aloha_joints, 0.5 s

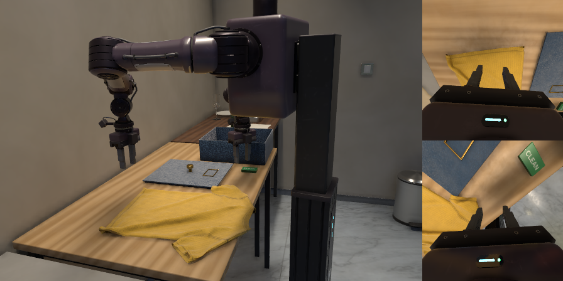R joints 79 63 -123 139 -62 -34 8, 222 -209 893, 0 1 -100, -50 -87 -1, 46. L joints 92 26 -110 82 -72 4 -30, 527 134 949, -1 2 -100, 6 -100 -2, 46. Torso joints 821. Base. Camera -270 952 1333, 46 -84 -27, -88 -47 -4
[1.603, 0.448, -1.917, 1.428, -1.262, 0.068, -0.529, 0.41, 1.384, 1.097, -2.140, 2.423, -1.081, -0.595, 0.142, 0.41, 0.821, 0.000, 0.000, 0.000]

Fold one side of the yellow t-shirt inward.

[1.525, 0.255, -1.905, 1.271, -1.266, 0.042, -0.387, 0.41, 1.375, 0.993, -2.122, 2.375, -1.065, -0.564, -0.085, 0.41, 0.821, 0.000, 0.000, 0.000]
